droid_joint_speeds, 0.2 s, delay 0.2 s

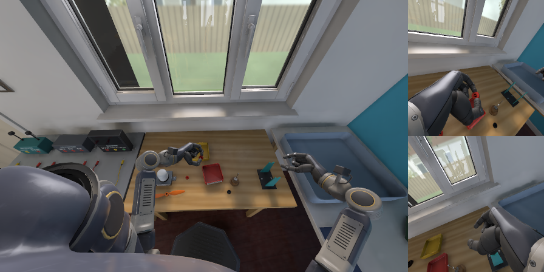R joints 90 12 -61 104 63 -74 11, 469 -237 271, 21 79 -57, 97 -26 0, 17, tips 15 24 125, 15 69 125, 6 43 74, -10 40 66, -21 39 60. L joints 28 -12 -9 118 51 -75 3, 401 111 246, 7 -78 -62, -100 -8 0, 6, tips 18 -32 106, 19 -61 108, 7 -45 63, -10 -42 56, -22 -42 51. Torso joints 692. Base. Camera 105 20 788, 61 17 -78, 27 -96 0

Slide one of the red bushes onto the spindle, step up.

[0.00, 0.00, 0.00, 0.00, 0.00, 0.00, 0.00, 0.82, 0.000, 0.000, 0.000, 0.000, 0.000, 0.000, 0.000, 0.000, 0.000, 0.000, 0.000, 0.000, 0.000, 0.000, 0.000, -0.50, 0.42, -0.54, -0.59, -0.75, 0.48, 0.23, 1.00, 0.000, 0.000, 0.000, 0.000, 0.000, 0.000, 0.000, 0.000, 0.000, 0.000, 0.000, 0.000, 0.000, 0.000, 0.000, 0.000, 0.000, 0.000, 0.00]
